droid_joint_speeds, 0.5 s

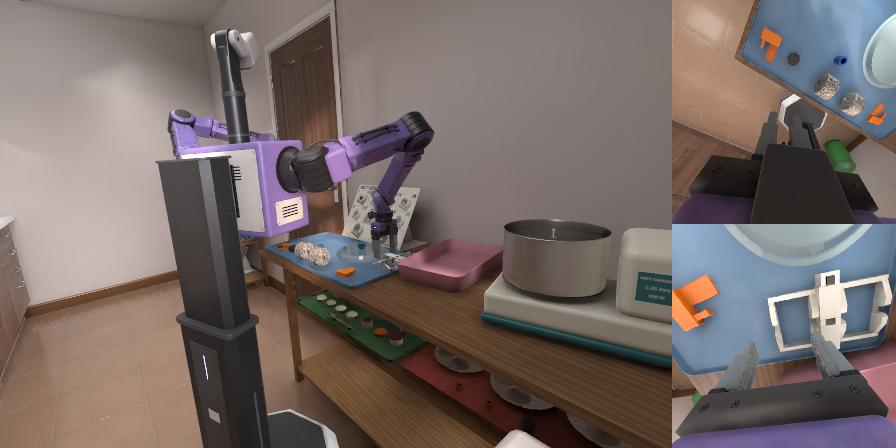R joints 115 42 35 107 84 58 -32, 471 -244 70, 1 0 -100, 93 -36 1, 75. L joints 157 47 25 114 -31 -84 60, 450 274 296, 1 0 -100, -1 -100 0, 20. Torso joints 801. Base. Camera -639 -767 463, 81 54 -22, 54 -84 -7

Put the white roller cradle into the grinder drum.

[-0.11, -0.09, 0.08, -0.25, 0.14, 0.05, -0.21, 0.20, 0.00, 0.00, 0.00, 0.00, 0.00, 0.00, 0.00, 0.79, 0.000, 0.000, 0.000, 0.000]
